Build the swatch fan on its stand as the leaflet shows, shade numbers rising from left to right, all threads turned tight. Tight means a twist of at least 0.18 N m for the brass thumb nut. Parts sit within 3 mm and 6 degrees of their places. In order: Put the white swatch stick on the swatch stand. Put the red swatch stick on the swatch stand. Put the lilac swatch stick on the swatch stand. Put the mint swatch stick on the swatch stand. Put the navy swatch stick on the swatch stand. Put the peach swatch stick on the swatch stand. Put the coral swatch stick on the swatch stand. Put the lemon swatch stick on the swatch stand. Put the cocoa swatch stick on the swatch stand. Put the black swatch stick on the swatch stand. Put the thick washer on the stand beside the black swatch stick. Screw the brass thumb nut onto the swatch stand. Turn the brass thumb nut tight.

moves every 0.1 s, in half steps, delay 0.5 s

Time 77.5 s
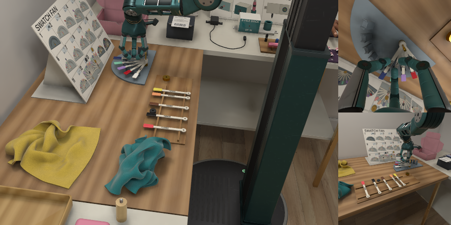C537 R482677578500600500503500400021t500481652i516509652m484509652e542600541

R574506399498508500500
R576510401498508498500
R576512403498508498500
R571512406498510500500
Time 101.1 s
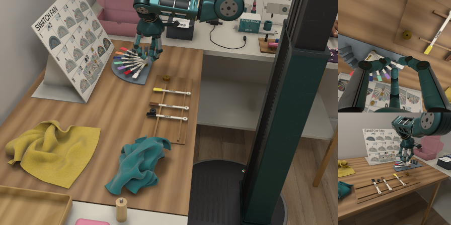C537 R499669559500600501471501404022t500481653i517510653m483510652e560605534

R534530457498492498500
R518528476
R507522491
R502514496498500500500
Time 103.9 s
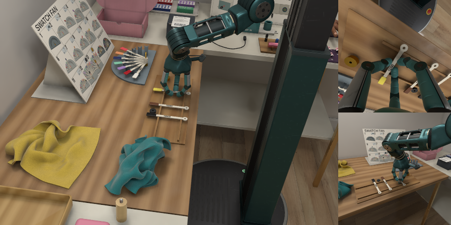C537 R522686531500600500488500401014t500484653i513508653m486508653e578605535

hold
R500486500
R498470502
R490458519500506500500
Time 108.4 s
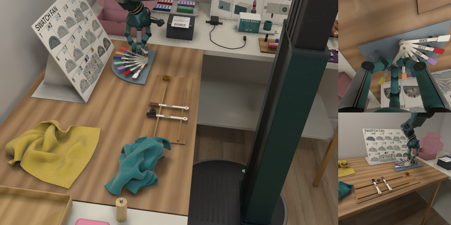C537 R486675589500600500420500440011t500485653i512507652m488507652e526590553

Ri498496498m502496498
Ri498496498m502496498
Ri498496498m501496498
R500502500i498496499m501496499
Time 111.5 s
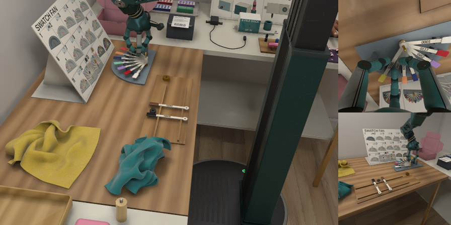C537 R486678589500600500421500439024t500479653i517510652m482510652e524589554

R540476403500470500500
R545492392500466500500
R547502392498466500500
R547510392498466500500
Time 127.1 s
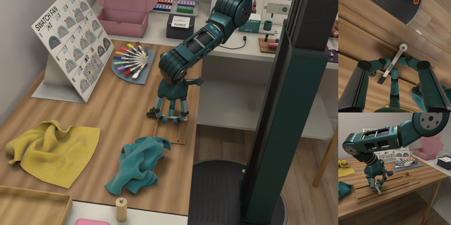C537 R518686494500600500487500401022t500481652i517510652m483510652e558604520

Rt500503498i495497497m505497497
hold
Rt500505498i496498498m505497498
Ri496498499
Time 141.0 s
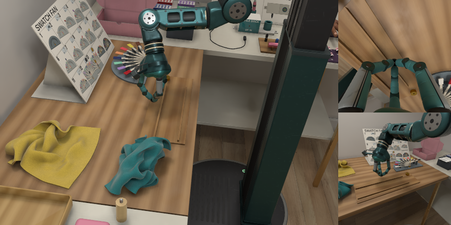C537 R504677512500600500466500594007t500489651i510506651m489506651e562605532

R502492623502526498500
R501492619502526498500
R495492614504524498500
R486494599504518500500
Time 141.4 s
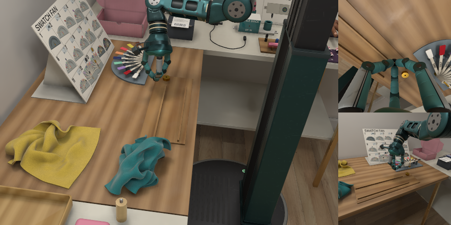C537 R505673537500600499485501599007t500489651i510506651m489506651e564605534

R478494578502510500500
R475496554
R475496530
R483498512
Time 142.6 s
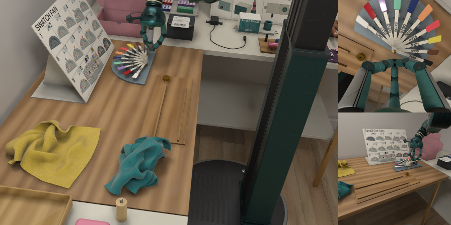C537 R499669582500600500514500599007t500489651i510506651m489506651e548599554

R471500489
R471502489
R480504494
R490504497
R498506498
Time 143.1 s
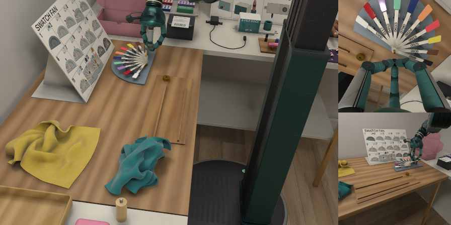C537 R499669582500600500514500599007t500489651i510506651m489506651e548599554

R500506500
R500506502
R500506500
R500508500
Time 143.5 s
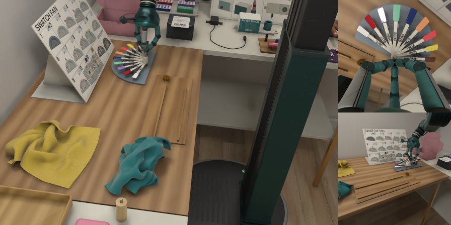C537 R493670581500600500514500599007t500489651i510506651m489506651e544598555

R500514500
R500518500
R500514500
R500508500
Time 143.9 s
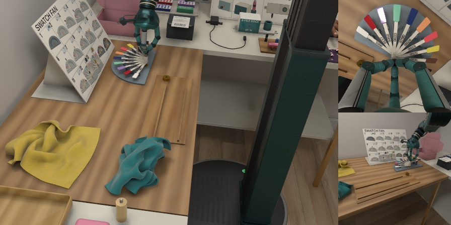C537 R493671581500600500514500599007t500489651i510506651m489506651e544598556

R500504500
R500504500
hold
hold
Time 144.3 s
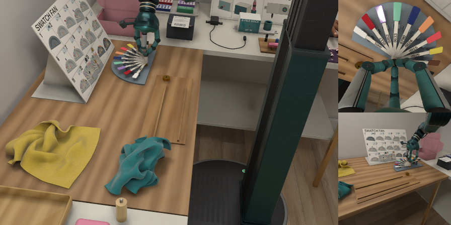C537 R493675580500600500514500599007t500489651i510506651m489506651e543597556

hold
hold
hold
R500500500
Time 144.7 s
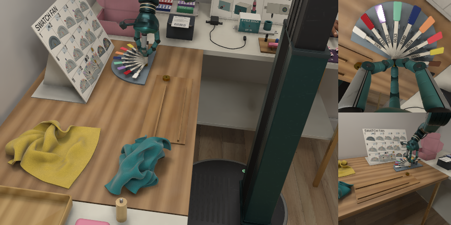C537 R493675580500600500514500599007t500489650i510506651m489506651e543597556

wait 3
Rt500503498i493496495m508496495
Rt500499500i498499498m503499498
Rt500493501i505503500m496502500
Rt500490502i509505502m492504502
Ri509505502m491505502
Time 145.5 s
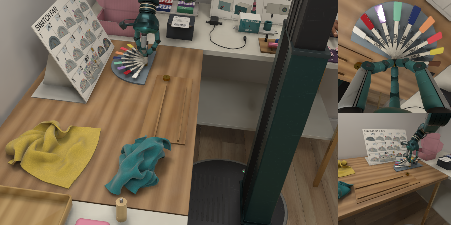C537 R493675580500600500514500599007t500489651i510506651m489506651e543597556

Rm495503501
hold
hold
hold
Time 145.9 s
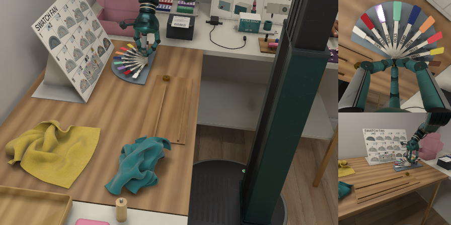C537 R493675581500600500514500599012t500485651i512507651m488507651e543597556

hold
R500486500
R500472498
R509464491
R516464481500502500500
R518474478
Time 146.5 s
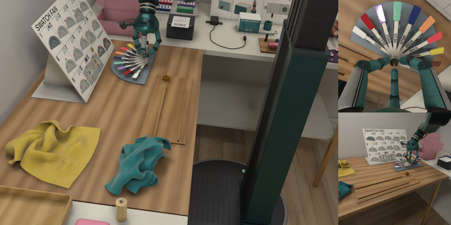C537 R493675580500600500514500599027t500478652i519511652m481511652e543597556

R514488479500502500500
R507496489500502500500
hold
hold
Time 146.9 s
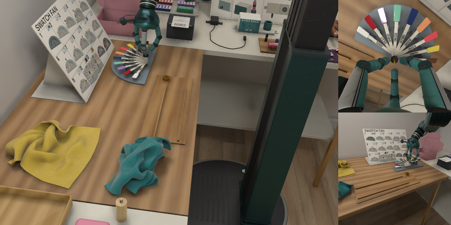C537 R494670580500600500514500599027t500478652i519511652m481511652e545599554

hold
Rt500499500
Rt500491503i508504503m492505503
Rt500472506i525514506m475515506
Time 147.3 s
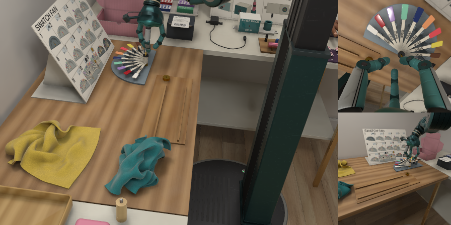C537 R497666576500600501515499599027t500478652i519511652m481511652e549601550

Rt500450503i542524503m458525503
Rt500452497i544526497m456526497
Rt500468494i531518494m469518494
Rt500483495
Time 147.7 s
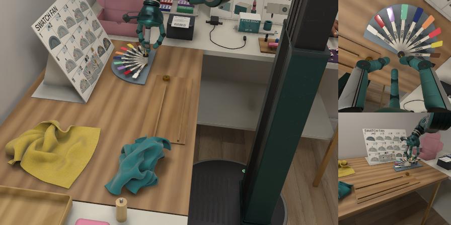C537 R497666576500600500515500599028t500478653i519511652m481511652e549601550

hold
hold
hold
Rt500501500
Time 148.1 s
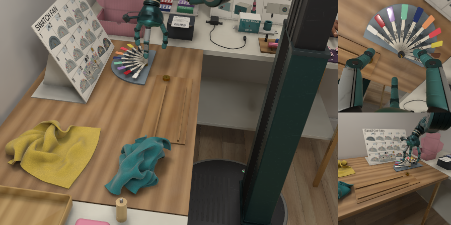C537 R497666576500600500515500599117t500431657i557533657m443533657e549601550

Rt500507501i498499500m503499500
R498502496502494502500t500512501i493496500m507496500
R497506494502484504500t500512500i490494500m510494500
R495510489504474504500t500509500i490494500m510494500
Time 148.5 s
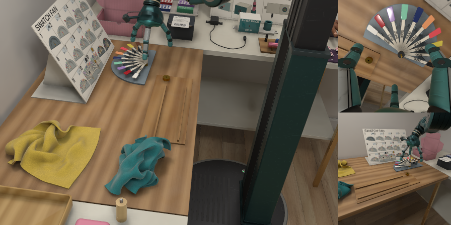C537 R497666576500600500515500599148t500414652i572542653m428542652e549601550

R493516485508464505500t500506500i491495500m510494500
R494526483509454507500t500505500i491495500m510494500
R498534484509444507500t500505500i490494500m510494500
R503534486508440505500t500506500i490494500m510494500
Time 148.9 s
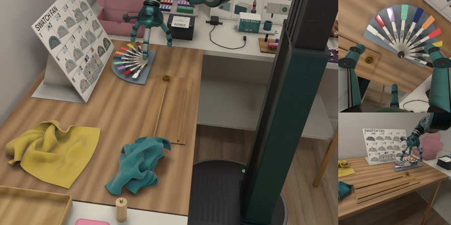C537 R497666576499600501512499599138t500424653i568539653m433539653e549601550

R505530486508440505500t500507500i490494500m510494500
R507524487510442505500t500508500i490494500m510494500
R511522487510442503500t500508499i490494499m510494497
R513516487510440501500t500509500i490494494m510494493
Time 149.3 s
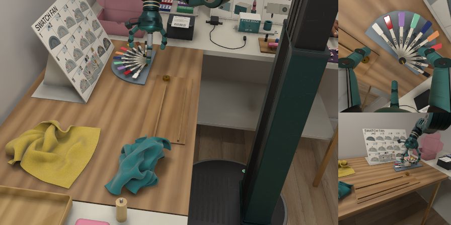C537 R495670573494600505487494599116t500432653i557533653m444532653e549601549

R515512485510440501500t500509500i490494489m510494489
R517508486510440499500t500510500i489494486m511494487
R517506486510440497500t500512494i491495490m508495491
R517504486509442493500t500512489i497498494m503498495
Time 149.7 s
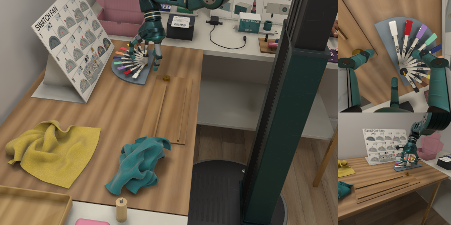C537 R496677570487599507446487583091t500440653i545526653m456525653e548601546

R517504486509442491500t500511486i498499498m502499498
R517502486507440491500t500510490
R518502484505440488500t500508499i492496497m507496497
R517500486503442488500t500495505i499499500m501500500
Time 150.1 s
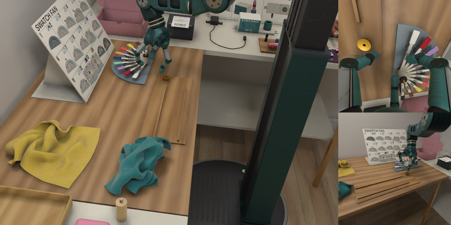C537 R500680567483598508412481544058t500454652i529517640m472516639e552603541

R517500486503442488500t500498500
R517500486503440488500t500501495
R517500486501440488500t500505495i496498498m504498498
R517498486501440490500t500509495i488493493m512493493
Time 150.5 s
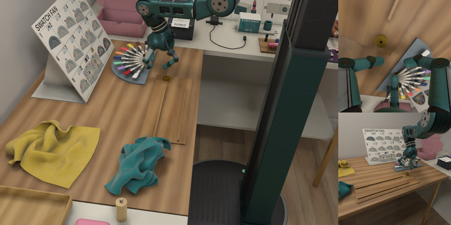C537 R504681564486599506401485506045t500467639i526515637m474515636e554604538

R517498486501442492500t500500499i501500500m499501500
R519498486499444494500t500499501i505503503m494503503
R517498488498446496500t500497501
R513498489498454496500
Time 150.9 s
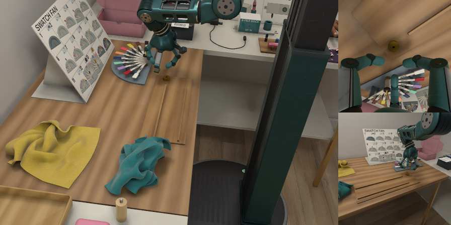C537 R508681560493600503410495456042t500469638i525514636m476514636e558605535

R511498491498464498500
R507498495500476498500
R504500498500486500500
R502504498
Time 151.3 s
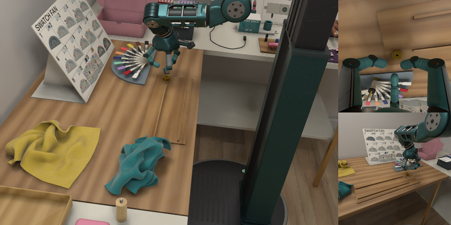C537 R512680558498600501434500425036t500471636i522513635m478513635e564605533

R500510498500498500500
R498512500
R500512500
R500510500
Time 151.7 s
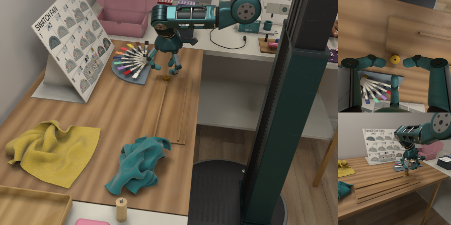C537 R514680556500600500457500410042t500471636i525514637m475515637e570605532

R500506500
hold
hold
hold
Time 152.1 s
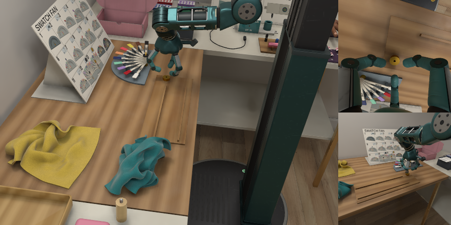C537 R514682556500600500460500408042t500471636i525514637m475515637e570605532

hold
hold
R500516500
R500530500
R500530500
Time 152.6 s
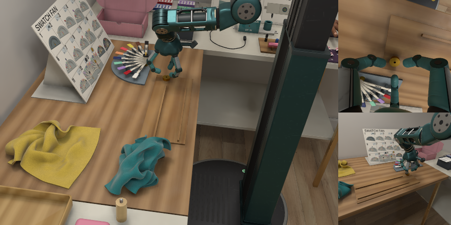C537 R514683556500600500460500408042t500471636i525514637m475515637e570605532

R498524500
R498516500
R500510500
R500506500
hold
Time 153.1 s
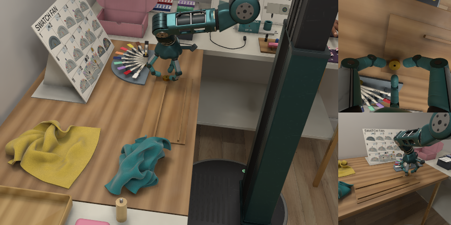C537 R515688556500600500460500408042t500471636i525514637m475515637e568605532

hold
Rt500504500i497498500m503499500
Rt500507500i495497500m504497500
hold
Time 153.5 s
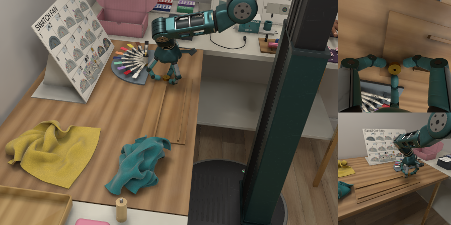C537 R514690556500600500460500408042t500471636i525514637m475515637e567605533

Ri495497500m504497500
Rt500502500i495497500m504497500
Rt500502500i495497500m504497500
Rt500503500i495497500m504497500
Rt500501500i500500499m502499500
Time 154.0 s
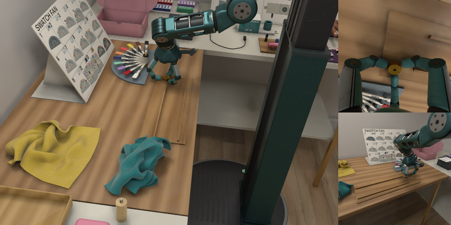C537 R514690556500600500460500408034t500476636i522513637m477513637e567605533

Rt500500499i497498497m503499498
Rt500502498i494497496m505497496
hold
Ri495497497
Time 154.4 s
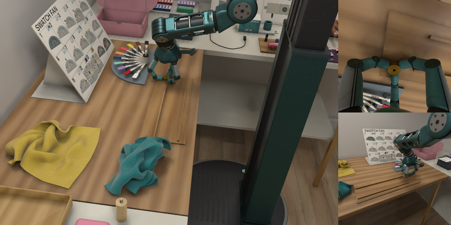C537 R514690555500600500460500408024t500479637i517510638m482510637e567605533

Rm504498498
hold
hold
R500486500
R500470500
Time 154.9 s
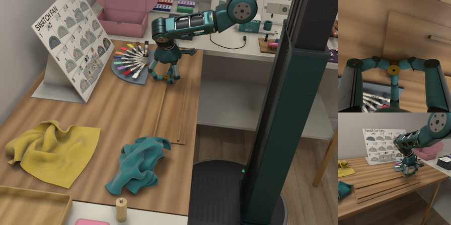C537 R514691556500600500460500408023t500479636i516509636m483510636e567605533

R494458503500490500500
R485454509500476500500
R476458516500462500500
R468464519500452500500
R464468521500448500500
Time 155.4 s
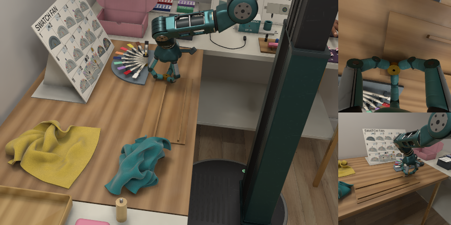C537 R514687556500600500460500408023t500479636i516509636m483510636e568605532

R464470523502446500500t500503498i495496497m505497497
R466474523502446500500t500504498i494496497m505496497
R466478523502446500500i494496496m506496496
R466480523502446502500i494496496
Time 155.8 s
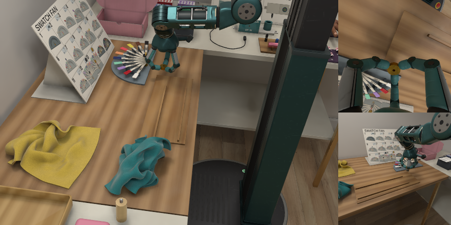C537 R509678558500600500485500401023t500479636i516509636m483510636e570605532

R466484523500446502500i494496496
R469494527500448500500i494496496
R473504532500452500500i494496496m505496497
R481510532500458500500
